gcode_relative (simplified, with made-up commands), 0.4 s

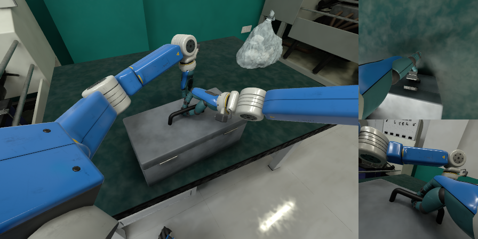R 504 201 951, -21 57 -80, 54 75 39, 0, tips 15 41 123, 22 47 124, 5 45 120. L 683 203 899, 13 -75 -65, 18 -62 76, 0, tips 65 -95 79, 23 -81 105, 5 -84 111. Base. Camera 122 31 1342, 62 31 -72, 44 -90 0

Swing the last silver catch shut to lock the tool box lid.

T2 G91 G1 X-6.2 Y-8.4 Z17.1
